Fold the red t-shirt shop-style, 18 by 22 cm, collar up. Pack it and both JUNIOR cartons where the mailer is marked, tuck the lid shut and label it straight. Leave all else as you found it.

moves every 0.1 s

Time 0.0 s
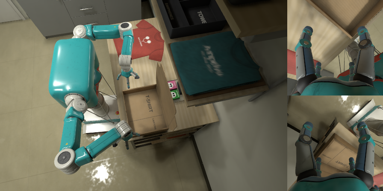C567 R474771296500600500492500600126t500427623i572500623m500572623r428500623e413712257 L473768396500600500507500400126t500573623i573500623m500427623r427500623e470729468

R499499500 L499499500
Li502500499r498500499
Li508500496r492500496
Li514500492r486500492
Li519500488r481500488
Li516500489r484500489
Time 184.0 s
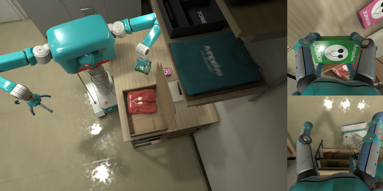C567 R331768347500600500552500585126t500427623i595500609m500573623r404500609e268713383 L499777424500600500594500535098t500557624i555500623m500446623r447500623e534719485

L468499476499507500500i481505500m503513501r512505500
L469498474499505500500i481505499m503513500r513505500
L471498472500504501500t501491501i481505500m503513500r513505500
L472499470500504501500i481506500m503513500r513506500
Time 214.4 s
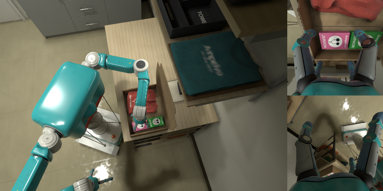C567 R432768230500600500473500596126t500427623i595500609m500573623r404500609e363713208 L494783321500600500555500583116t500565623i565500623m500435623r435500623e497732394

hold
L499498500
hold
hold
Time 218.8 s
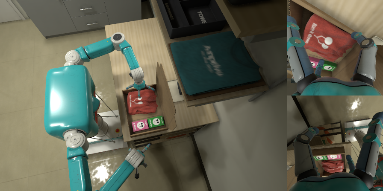C567 R493767264505599509427498568097t500443624i595500609m500554623r404500609e437713209 L495779379509599495511504599097t500556624i596500608m500446623r404500608e458730447

R517493504510497494500t500506500m500489500 L496487522495504489500t500495500m500511500
R519492504511497493500t500507500m500488500 L495485524494505488500t500494500m500511500
R521492505513497492500t500508500m500488500 L495485525494506487500t500492500m500512500
R522492505513497492500t500508500m500488500 L495486525494506486500t500492500m500512500
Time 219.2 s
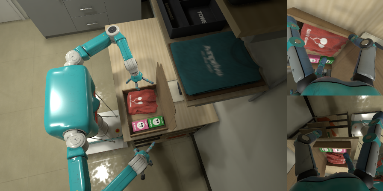C567 R500764266513596523424494565079t500450624i595500609m500543623r404500609e436713209 L494774388524596486519509598081t500551624i596500608m500457623r404500608e449729463

R521492505513497492500t500508500m500488500 L495486523493506486500t500492500m500512500
R520493506513496492500t500507500m500488500 L496486521493506486500t500493500m500513500
R520493506513496491500t500511500m500494500 L496487520493506486500t500489500m500506500
R520494506513497491500t500512500m500494500 L497488519494506486500t500488500m500506500
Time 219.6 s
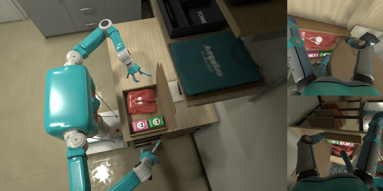C567 R511761270523586545419491558055t500460624i595500609m500529623r404500609e436714209 L493767398544585472531515594055t500540624i596500608m500471624r404500608e435730477

R520494507514497492500t500513500 L498489519494506486500t500487500m500504500
R520494507514497492500t500502499m500496499 L500490519493506487500t500498499m500504499
R519495508513497492500t500505498i499500500m500489497r501500500 L502490519493506487500t500495498i498500502m500511497r501500501
R518495508513496492500t500502499i501500499m500498499r499500499 L503490519493506486500t500498499i500500501m500502499r501500500
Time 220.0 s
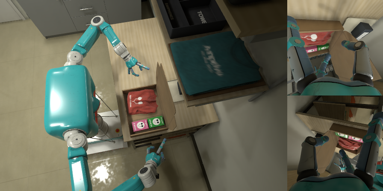C567 R520758273530572563415490552041t500470623i595500610m500524623r405500609e438715209 L494763407557571460543516589041t500531623i596500608m500476623r404500609e420731487

R518495508513496492500t500509498i500500499m500492497r501500500 L505490518493506486500t500491498i498500502m500508497r501500501
R518495509513497492500t500512497i499500501m500489495r501500501 L507491516493506486500t500488497i496500503m500512495r503500503
R518496510513497492500t500500501i503500497m500503501r497500498 L508491515493506486500t500500501i500500499m500497501r498500498
R518496510513497492500t500498502i502500498m500507503r498500498 L509492513493506486500t500502502i503500497m500493503
